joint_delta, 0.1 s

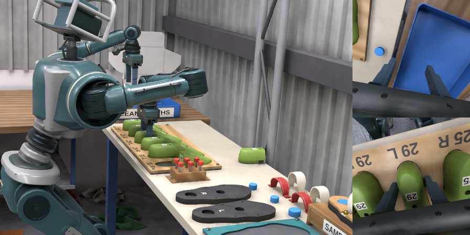R joints 102 14 -100 116 98 -78 105, 317 7 28, 0 1 -100, 9 100 1, 55. L joints 103 73 -78 103 99 -112 32, 400 390 170, 1 0 -100, 0 100 0, 60. Torso joints 257. Base. Camera -489 -1890 633, 43 87 -24, 90 -43 5

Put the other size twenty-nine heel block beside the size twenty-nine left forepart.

R502500502500503498499507 B500500500
